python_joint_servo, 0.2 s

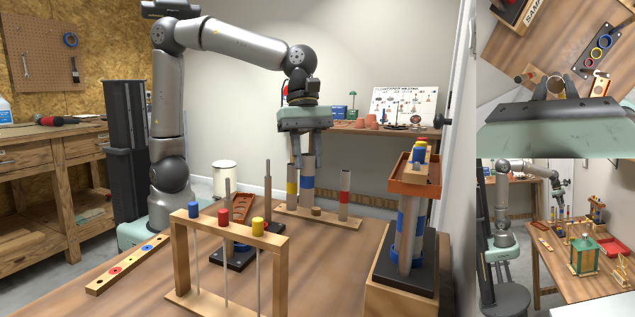R joints 17 0 24 109 -18 61 64, 473 -13 144, 21 -25 -95, -77 -64 0, 31. Torso joints 347. Camera 691 -622 312, -53 81 -24, 84 54 -2
arm.servo_j([0.302, -0.004, 0.410, 1.908, -0.310, 1.068, 1.110])
arm.gripper.move(0.031)
torso.move(0.347)

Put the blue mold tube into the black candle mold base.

arm.servo_j([0.370, -0.039, 0.328, 1.939, -0.270, 1.028, 0.951])
arm.gripper.move(0.001)
